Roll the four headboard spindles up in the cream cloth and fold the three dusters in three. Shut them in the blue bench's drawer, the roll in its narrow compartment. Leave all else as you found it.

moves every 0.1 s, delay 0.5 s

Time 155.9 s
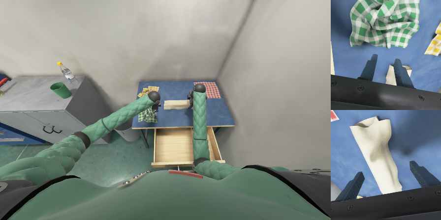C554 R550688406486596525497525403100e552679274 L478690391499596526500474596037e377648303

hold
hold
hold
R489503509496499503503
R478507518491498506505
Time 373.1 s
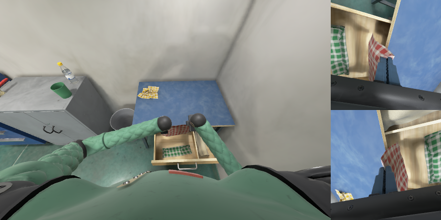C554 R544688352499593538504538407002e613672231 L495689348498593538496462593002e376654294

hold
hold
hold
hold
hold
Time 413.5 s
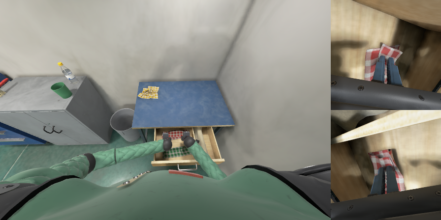C554 R541743356497578563503563422005e603674214 L498743353497578562497437578007e385666279

R499500507 L499501507503501499500
R499500507502500500500 L498501508504500499500
R499500507503500500500 L499501508504500498500e499498504
R499500507 L499501507504501498500
R499500504501500500500 L498501505504501498500
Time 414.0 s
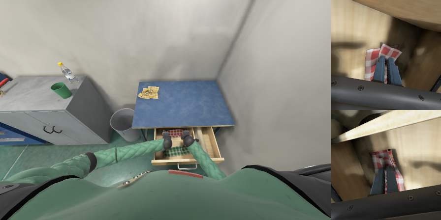C554 R541743359497575566503566425005e602675215 L498743356496576565498435576007e386666281

hold
hold
L499501501
R499499499 L499501500503501497500
R499496497498501500500 L500498498501502497500
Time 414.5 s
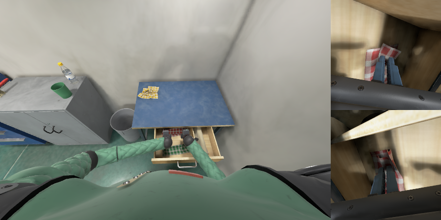C554 R541743363497572569503569428005e600676217 L497743360495574567498433574007e387665283

R500492494496501501504 L500494496499502498500
R500488492496501501500 L500489494498502499500
R500485491495502501505 L500486492497502500503
R499483489494501501500e503499500 L500484489496502500500
R500481488494500500500e505498500 L500482487494501499506
R500479486494500499500e508497500 L500479485494500499500
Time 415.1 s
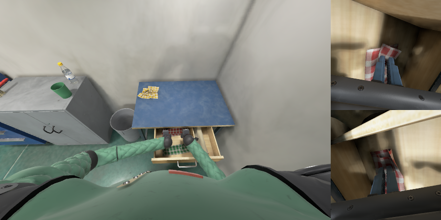C554 R541742363498573568502568427006e600676216 L497742360496575566499433575007e386665283

R499477486494500500504 L500477485494500500500
R498475487494500500500 L499475487494500500500
R498473490494500499504 L498473491494500500505
R498470494492500499500 L497470494492500500500
R497466497491500500503 L496466497491500499504e493490513
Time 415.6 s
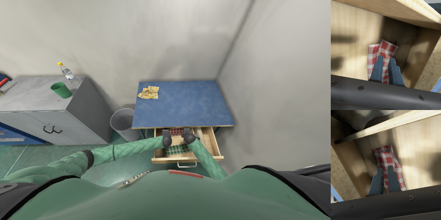C554 R541734357498580560500560420011e603674215 L498734355498580560501440580013e382663283

R495463499491500500500 L494463499491499499500
R493461498491500499503e493506524 L491461500491499500503
R492462498490500499500e489507526 L490463499490500500500
R492467499490500500503 L489467501491501500500
R490470504492500500500 L487471505492502500500
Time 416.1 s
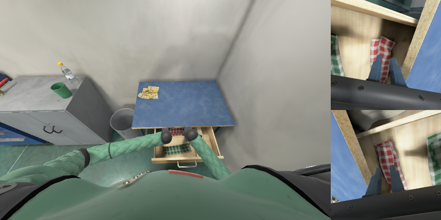C554 R540720352498587550500550413022e607673217 L497720349498587549501451587022e379661285

R487475509494500499500 L485475512493503501505
R482478517494500499500 L482478521494504501500
R479479524494500500504 L479478529494505501500
R477480531494500500500e467508551 L476480536494505501500
R475481534494500500503 L475482541495504501505
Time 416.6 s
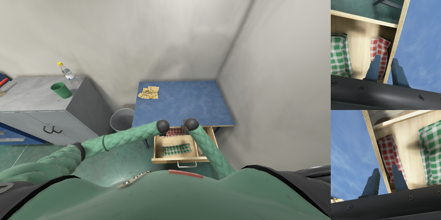C554 R537701351498594534501534406028e605675228 L492702350499594534501466594025e374655290

R473483537495500500500 L475484542495504500500
R473485539495500500500 L474486543494504501500
R475490537495500500500 L475490541494504501500
R476493535495500500500e466493547 L476492540495505501500
R476496535496500500500 L477495539497506501500
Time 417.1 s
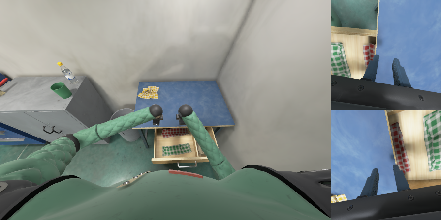C554 R527690364499597524501524403035e594679248 L481691364500597523509477597035e368645299

R476498535498500500503 L477498537498506501503
R477500536499499500500 L477500536498506500500
R477500536499499500500 L478500536498506500500
R476501538499499500500 L478500538499506501500
R475502537499499500500e471484537 L479502537499506501500
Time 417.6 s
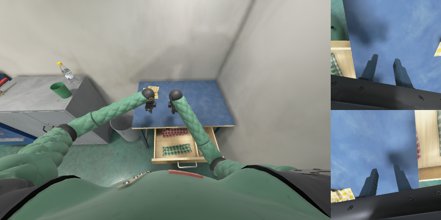C554 R513685383499599514501514401035e577678274 L468686386500599514518487598035e364635308

R475502538e470483536 L478502538499506501500
R476503536499500500500 L479503536498506501500
R478503535499499500500 L479502535498506500500
R480503534 L481503533499506500500
R481503531499499501500 L483503531499506501500
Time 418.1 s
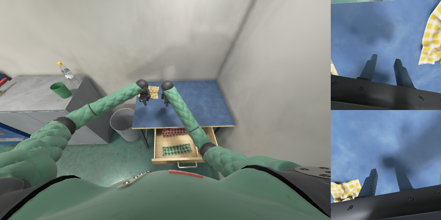C554 R500686404500599510502510401038e565672293 L456687407500600510529491595038e364628314

R483504528 L486504528499506501500
R485505525499500500500 L487504527499505501500
R487506523499500500500 L488506524499504500500
R487508522498500500500 L489508523499503500500
R489510520498500500500 L489510521499502501500
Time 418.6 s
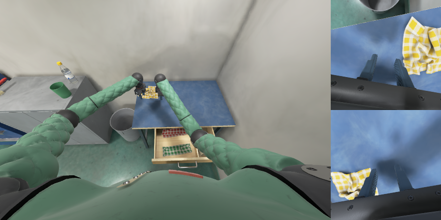C555 R488689423500600508504508400038e552662310 L445689426501600506539494592038e368623321

R490511519498500500500 L491511520499503501500
R491512517 L493512519499503500500
R492513515499500501500 L493513518499503500500
R493512513498500501500 L495512514499503500500
R496507508499500500500 L497507508
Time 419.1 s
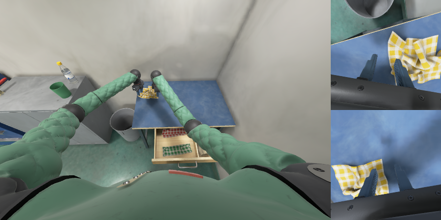C555 R480693436501600503504503400038e542652322 L438694440500600503547498588038e374620328

hold
hold
hold
hold
hold
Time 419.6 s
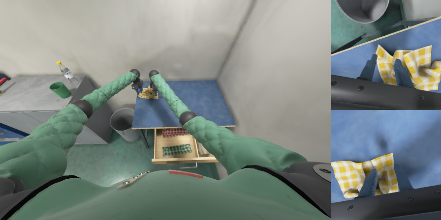C555 R475701445500600499504499400038e534643330 L434701449501600500551500586038e384619334

L502499500
R502498500 L503498500
hold
hold
R501498498
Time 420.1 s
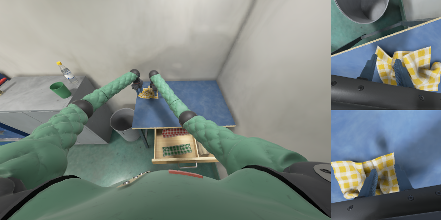C555 R475701445500600500504500400038e534642331 L434701449500600500551500586038e385619334

hold
R501500499502500500500 L501500499502500499500
R501503501505499501500 L502502499506502496500
R501505502508499501500 L502504498510503494500
R501506501508499500500 L502504498511503493500
R500506501508499500500 L503504499511503493500e494509490
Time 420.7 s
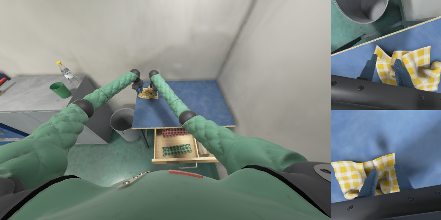C555 R475701445500600500504500400038e534642331 L434701450500600500551500586038e385619334

R500505502509499501500 L503504499511503493500e495509490
R501505502508499501500 L504503500511502493500e497510489
R501505501508499501500 L503504500511502493500
R501504501507499501500 L503503501509502494500
R501505499 L502504499506502496500
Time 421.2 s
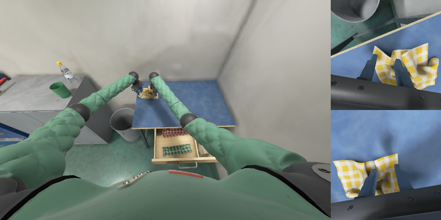C555 R475703446500600509505509401038e536645328 L435704449508599511554486583038e379622329

R501505499502500500500 L501503499
R501504499 L500504498501500499500
R501504499 L501503499501500499500
R501503499 L500503499502500499500
R501502499501500500500 L501501499
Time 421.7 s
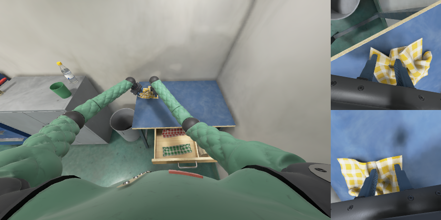C555 R475707448498597523507523403038e539650324 L436707450521593529554464576038e373627321

R501500499501500500497
hold
hold
R501500499500500500496
hold
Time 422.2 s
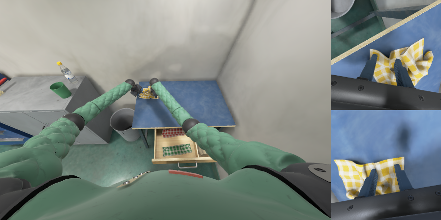C555 R475710448499597525507525403037e539651323 L436709450524592532554460574038e373629319

R501500499500500501503
hold
hold
hold
hold
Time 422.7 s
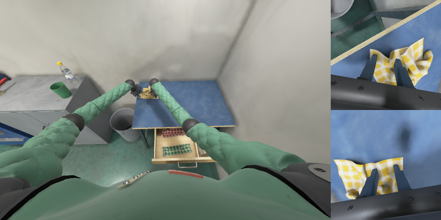C554 R475711448499597526507526404033e539651323 L436709451524591533554459574038e373629319

R502500498 L500501497500496500500
R502500496499500500500 L498501495499493501500
R502500495 L497501493499492501500
R502500495499501500500 L498501493499491501500
R502500495 L499501493499491501500
R502500495499501500500 L499501493499492500500
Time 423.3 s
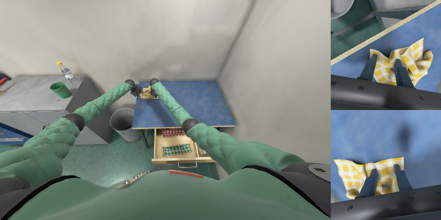C554 R475711448498597526507526404036e539651323 L436709451524591533554459574038e373629319

R502500495 L499501492499492500500
R502500495499500500500 L499501493498492501500
R502500495498500500500 L499501493496491501500
R502501495497501500500 L499501493495491502500
R502500495497501500500 L499502492494492502500
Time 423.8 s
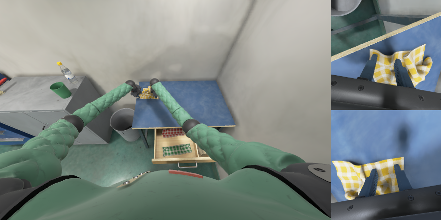C555 R475711447498597524506524403036e540652323 L435709448518592534543461582038e371630317

R502500494 L500502492494492502500
R502500494498501499500 L499502492494492502500
R502500494497501499500 L500502493494492502500
R501500495 L499502493494491502500
R502500495498500500500 L500501493495492501500
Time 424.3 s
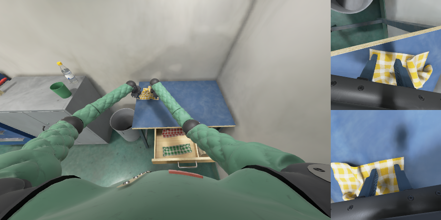C555 R476711445499598521505521402036e540652322 L433710445512594532530466589038e371631316

L500501495496495501500
L501501497
hold
hold
R501501500497500500500 L501502499496500501500
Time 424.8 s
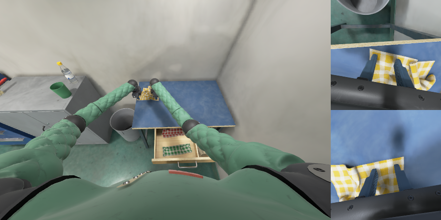C555 R476711442500599517504517402036e539652322 L433711442505597523517476596038e374631318

R501502500494500500500 L502503499492500501500
R501503500493500500500 L502504500491500501500
R501503500493500500500 L501504499491500501500
R501502499493500500500 L501504498491500502500
R501502498494500500500 L501503498491500502500
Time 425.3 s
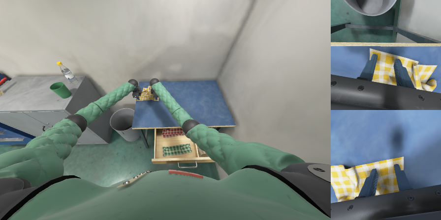C555 R476711442500599516504516401036e539652322 L432711442503598520513480597038e375631319

R501501498496500500500 L501502498494500501497
R501501498499500500495 L501501498498500500493
R501501499
R501501499500500500493 L500502498500500500495
R501501501500500500494 L501502500
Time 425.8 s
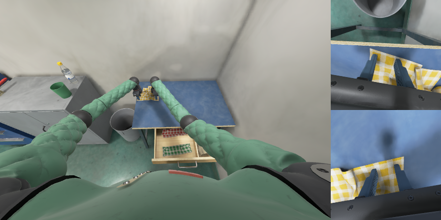C554 R476712443500600504504504400037e535646328 L432712442502600506514494599038e382629326

R501501502500500500493 L501502501500500501494
R501501503 L501502502
R501501503500500500493 L501502503500500500495
R501501503 L501501503
R501501503500500500495 L501501503499500500494
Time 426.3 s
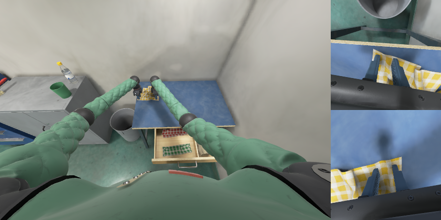C554 R476712442500600500504500400028e534645329 L432712442501600499514500599026e384628328

R501501503 L501502503
R501501502500500500497 L502502502500500501497
R501501501
R501501500 L501502500
R501501500500500501497 L500502500500500500497
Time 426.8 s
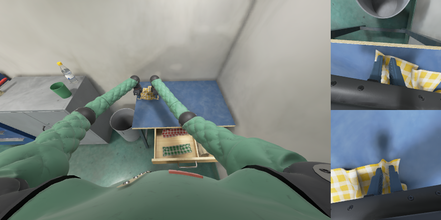C554 R476712444500600499504499400015e533642331 L433712444501600500514500599015e386628329

hold
hold
hold
hold
R501495498503500500500 L501497496503499501500
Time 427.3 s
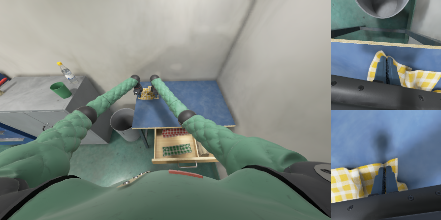C554 R476712446501600499504499400004e532641333 L433712445500600499514501599003e388627330

R501490497505500500500 L501491494505498501500
R502485494506500500500 L501486492506498500500
R502482492506500500500 L502483491506499500500
R503483491506500501500 L502483489505499500500
R503483491506500501500 L502482488505498500500
R505482490505500500500 L503482487505498500500e489498494
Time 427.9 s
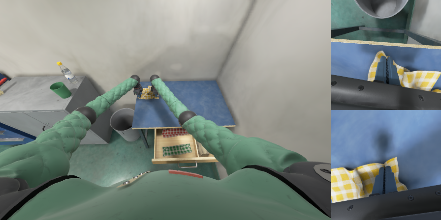C555 R476712445500600501504501400002e533642331 L433712444500600502513498599002e386627329

R506482487504500500500e503508492 L503483486504498500500
R507481485504500501500 L505481484504498500500
R508481481504500500500 L506480481504498500500
R510478479504500500500 L508478479504498499500
R511479478504500500500 L508478479504498499500
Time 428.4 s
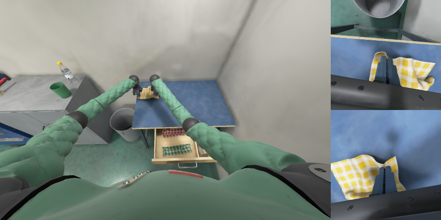C555 R477703441500599513504513401002e540650324 L433704440500599512510488599002e376628322

R512480478504500500500 L510480478504498500500
R513481479504500500500 L510481479504498500500
R515482479503500500500 L512482479503498500500
R515483479503500500500 L513482479503498500500
R518483477502500500500 L516482478503498500500
